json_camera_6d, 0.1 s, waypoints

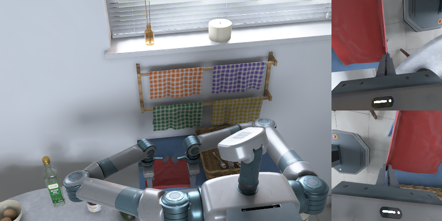R 132 358 1794, 5 78 63, -10 -62 78, 8. L -77 371 1791, 4 78 63, 10 62 -78, 2. Base. Camera 1364, -5 -81 -58
{"right": {"position": [0.132, 0.358, 1.794], "rotation": [-0.994, 0.099, -0.047, -0.098, -0.619, 0.779], "gripper": 0.008}, "left": {"position": [-0.077, 0.371, 1.791], "rotation": [0.994, -0.093, 0.053, 0.100, 0.620, -0.778], "gripper": 0.002}, "base": [0.000, 0.000, 0.000]}

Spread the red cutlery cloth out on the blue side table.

{"right": {"position": [0.132, 0.358, 1.795], "rotation": [-0.994, 0.101, -0.045, -0.098, -0.619, 0.779], "gripper": 0.006}, "left": {"position": [-0.077, 0.372, 1.790], "rotation": [0.994, -0.094, 0.052, 0.100, 0.627, -0.772], "gripper": 0.012}, "base": [0.000, -0.001, 0.000]}
